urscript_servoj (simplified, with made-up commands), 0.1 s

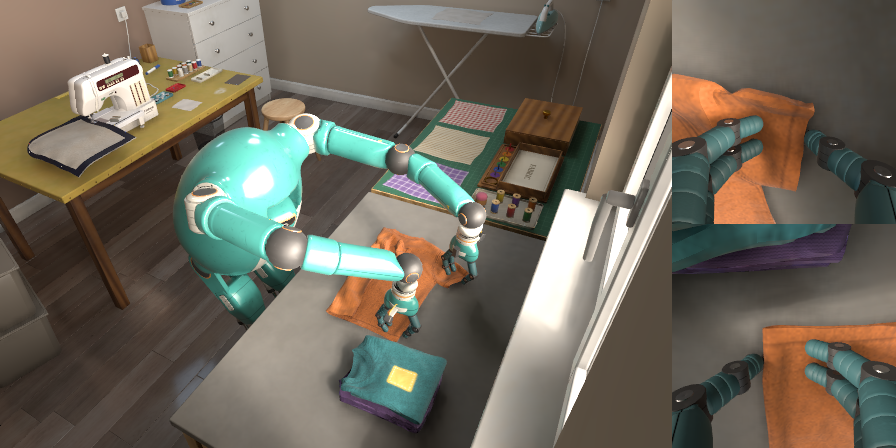R joints 123 45 -111 73 -63 67 45, 582 -130 19, -8 -1 -100, -100 0 8, 36, tips 0 -27 145, 12 27 147, -12 26 147. L joints 107 33 -76 42 -89 88 8, 657 142 19, -7 3 -100, 91 -40 -7, 36, tips 0 27 146, 12 -26 147, -12 -26 147. Torso joints 392. Base. Camera 912 -918 1066, -42 66 -62, 86 50 -5
right: servoj([2.1431, 0.7781, -1.9458, 1.2821, -1.1004, 1.1763, 0.7900])
right: rq_move(181)
right: set_thumb([0.000, -0.027, 0.145])
right: set_index([0.012, 0.027, 0.147])
right: set_middle([-0.012, 0.026, 0.147])
left: servoj([1.8629, 0.5802, -1.3343, 0.7290, -1.5596, 1.5324, 0.1322])
left: rq_move(182)
left: set_thumb([0.000, 0.027, 0.146])
left: set_index([0.012, -0.026, 0.147])
left: set_middle([-0.012, -0.026, 0.147])
set_torso([0.392])
set_base([0.000, 0.000, 0.0000])

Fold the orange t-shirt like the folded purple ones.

right: servoj([2.1387, 0.7749, -1.9458, 1.2779, -1.1007, 1.1745, 0.7879])
right: rq_move(180)
right: set_thumb([0.000, -0.028, 0.146])
right: set_index([0.012, 0.026, 0.147])
left: servoj([1.8620, 0.5758, -1.3354, 0.7208, -1.5588, 1.5345, 0.1277])
left: set_thumb([0.000, 0.027, 0.145])
left: set_middle([-0.012, -0.027, 0.147])
